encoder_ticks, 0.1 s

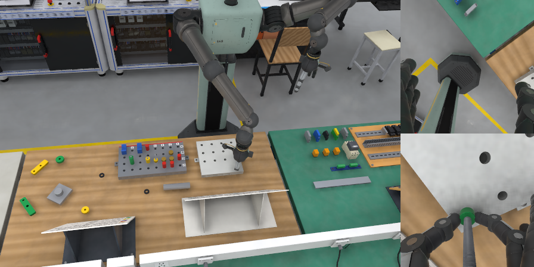R joints 85 -14 -137 30 -58 34 -8, 663 -15 43, 0 0 -100, -91 42 0, 15, tips 0 -17 144, 23 87 141, 0 16 146, -23 80 144. L joints 153 58 -134 127 -83 30 -76, 405 330 354, 0 0 -100, 72 -69 0, 126, tips 0 76 145, 23 -74 147, 0 -74 147, -23 -74 147. Torso joints 784. Base. Camera 1535 -375 1379, -63 11 -77, 13 99 4
3014,1890,494,2394,1390,2440,1954,15,0,-17,144,23,87,141,0,16,146,-23,80,144,3785,2712,524,3491,1099,2393,1188,126,0,76,145,23,-74,147,0,-74,147,-23,-74,147,784,0,0,2048

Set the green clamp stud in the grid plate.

3041,1907,523,2433,1372,2422,1953,1,0,3,135,23,87,141,0,-16,129,-23,78,145,3785,2712,524,3491,1099,2393,1189,126,0,76,145,23,-74,147,0,-74,147,-23,-74,147,784,0,0,2048
